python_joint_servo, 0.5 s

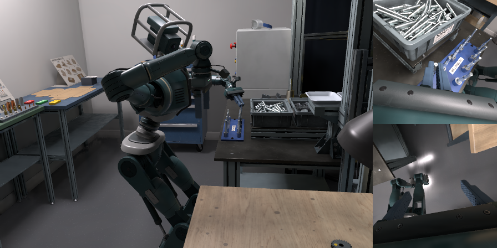R joints -1 107 31 117 -60 107 -144, 309 -368 1098, 0 0 -100, 0 -100 0, 110. L joints 112 116 -117 106 -46 61 -75, 347 434 915, 53 -66 -54, -78 -63 0, 8. Torso joints 333. Base. Camera 575 -1472 1410, -27 91 -30, 96 27 -4
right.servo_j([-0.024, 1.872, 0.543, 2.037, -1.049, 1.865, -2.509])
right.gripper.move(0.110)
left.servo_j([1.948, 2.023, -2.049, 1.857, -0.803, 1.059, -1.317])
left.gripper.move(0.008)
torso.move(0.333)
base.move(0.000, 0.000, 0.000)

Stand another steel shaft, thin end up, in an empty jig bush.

right.servo_j([-0.025, 1.876, 0.544, 2.033, -1.047, 1.864, -2.511])
left.servo_j([1.969, 2.017, -2.079, 1.855, -0.811, 1.048, -1.316])
left.gripper.move(0.000)
torso.move(0.332)
